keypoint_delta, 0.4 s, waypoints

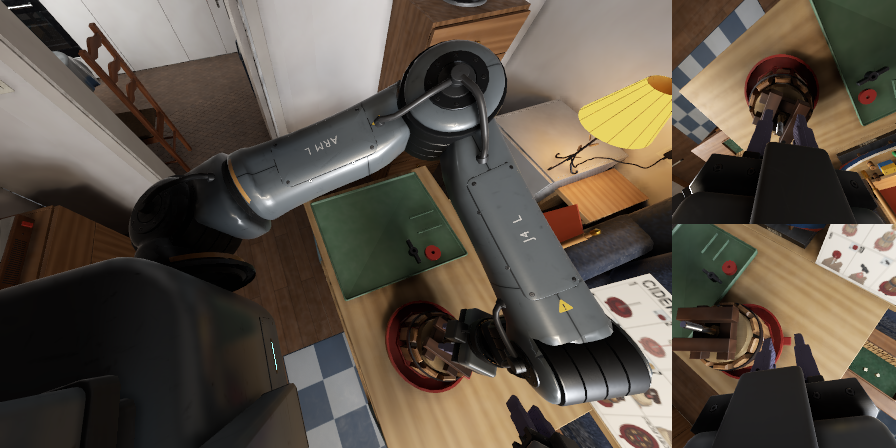R 384 577 -139, 26 79 56, 90 0 -43, 30. L 244 541 -8, -3 100 2, 41 0 91, 32. Base. Camera 825, 0 90 44, 100 0 0

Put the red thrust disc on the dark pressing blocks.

R500500501 L528502552456499499504499490 B500500500
